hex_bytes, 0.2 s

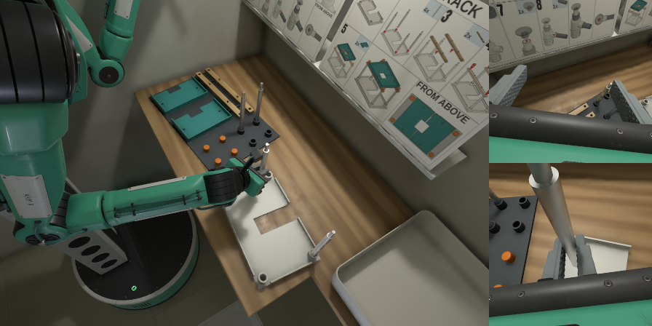R 92 687 435, 55 58 60, 73 0 -68, 15. L -63 377 869, 88 48 3, 0 6 -100, 110. Base. Camera 1610, 5 83 55, 100 -6 0

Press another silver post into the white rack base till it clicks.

6D794F66571A8008ACFFA800800800800800800000800800800
